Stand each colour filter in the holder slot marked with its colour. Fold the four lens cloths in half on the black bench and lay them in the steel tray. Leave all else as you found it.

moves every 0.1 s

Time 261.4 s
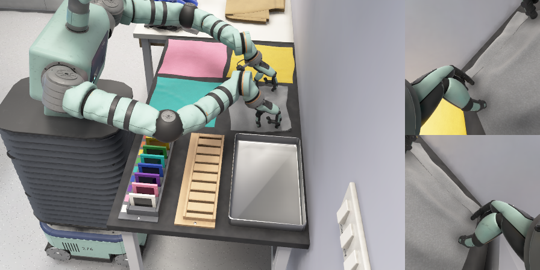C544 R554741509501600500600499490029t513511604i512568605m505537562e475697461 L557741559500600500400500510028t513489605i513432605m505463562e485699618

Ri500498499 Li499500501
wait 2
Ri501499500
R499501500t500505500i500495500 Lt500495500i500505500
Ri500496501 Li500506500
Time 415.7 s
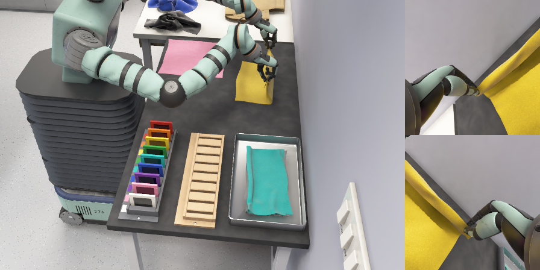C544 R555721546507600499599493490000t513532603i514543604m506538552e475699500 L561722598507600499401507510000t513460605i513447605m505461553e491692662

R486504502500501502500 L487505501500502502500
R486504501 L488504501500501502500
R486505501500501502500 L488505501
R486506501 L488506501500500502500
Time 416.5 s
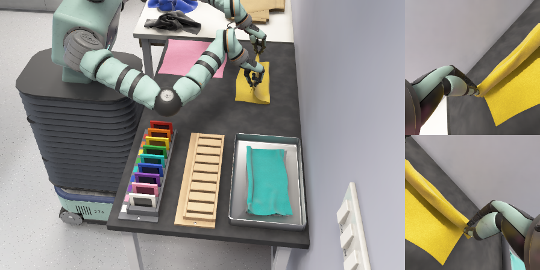C544 R544728547503600499599497488000t513532603i514543604m506538552e472704495 L551728599503600499401503513000t513460605i513448605m505461553e489696667

R487506501 L488505501
R487506501500500502500 L488506501500501501500
R487506501 L488506501501501502500
R487506501500501502500 L489506501
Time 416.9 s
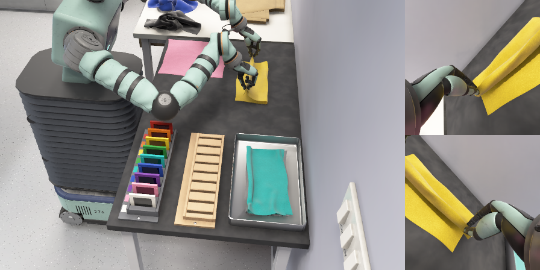C544 R539731547501600499599499487000t513532603i514543604m506538552e470706493 L546731600501600500401501514000t513460605i513448605m505461553e488697669

R488507501 L491507501500500501500
R491509501 L494509501
R495510501 L497510500
R499510500 L499509500
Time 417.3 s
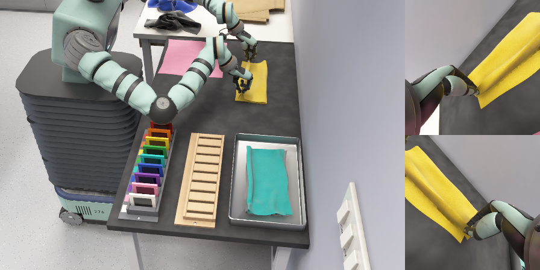C544 R535736548500600499599500486000t513532603i514543604m506538552e468709492 L544736600500600500401500514000t513460605i513448605m505461553e487700670

R501508500 L500507500
R499507499501500501500 L500504499
R498505498 L499501498
R498497497500500500500 L497496497
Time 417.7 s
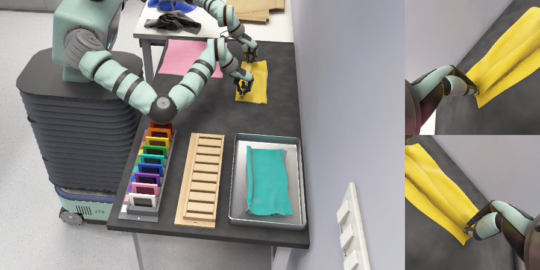C544 R536737549500600499599499487000t513532603i514543604m506538552e468710492 L544739601499600499401500514000t513460605i513447605m505461553e487701670

hold
hold
hold
hold
R499499498
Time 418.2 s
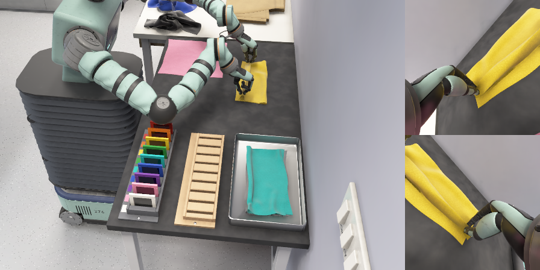C544 R536737548501600499599499487000t513532603i514543604m506538552e468709492 L544738600500600499401500514000t513460605i513447605m505461553e487701670

Re502494499
Re503490497
hold
hold
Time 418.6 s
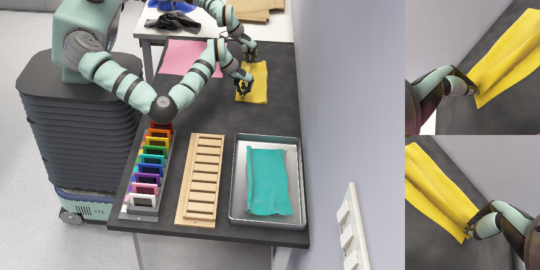C544 R536737547500600499599500486000t513532603i514543604m506538552e469707491 L544738599500600500401500514000t513460605i513447605m505461553e487701670

hold
hold
hold
R499498500e502496500
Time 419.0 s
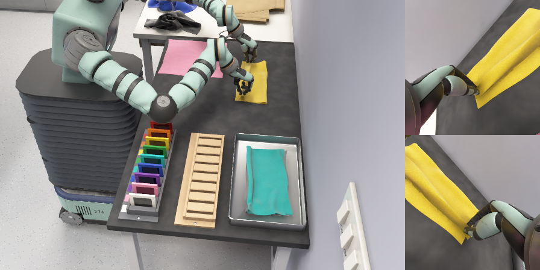C544 R536737548500600499599500487000t513532603i514543604m506538552e469707491 L544738600500600500401500514000t513460605i513447605m505461553e487701670

Re504483496
Re505472494
Re505468494
Re505467497 L499499500
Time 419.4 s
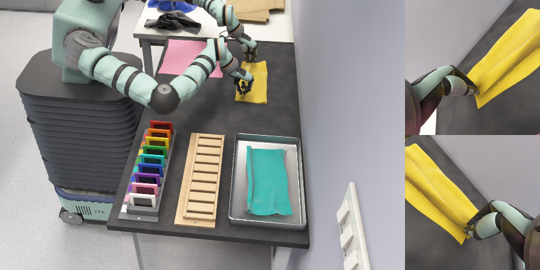C544 R536737548501600499599499487000t513532603i514543604m506538552e471696489 L544738600500600500401500514000t513460605i513447605m505461553e487701670

Re503475499
R499498499
hold
hold
hold
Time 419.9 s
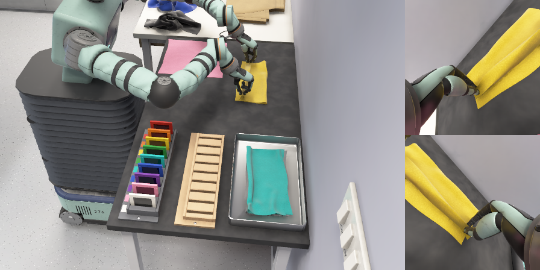C544 R536737547500600499599499487000t513532603i514543604m506538552e471689488 L544738600500600500401500514000t513460605i513447605m505461553e487701670

R499501501 L499499500
R499503501
R499503501501500500500 L500500500
R500502500 L500500500
